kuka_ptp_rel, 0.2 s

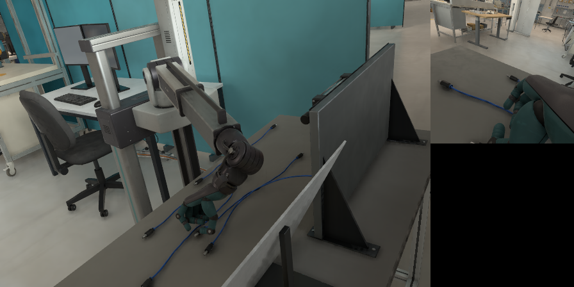R joints 24 84 288 -43 -97 147, 677 -444 36, 15 -44 -88, -95 -31 0, 10, tips 17 27 104, 17 69 105, 7 36 86, -8 31 78, -18 32 70. Torso joints 633. Base. Camera 1266 -832 592, -69 59 -42, 69 71 -15

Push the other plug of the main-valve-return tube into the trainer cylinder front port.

PTP_REL {A1 -0.07, A2 -0.04, A3 1.1, A4 -0.03, A5 -0.06, A6 0.04}
GRIP(10.1)
SET_base({forward 14.8, left 11.7, turn_left 0.00})
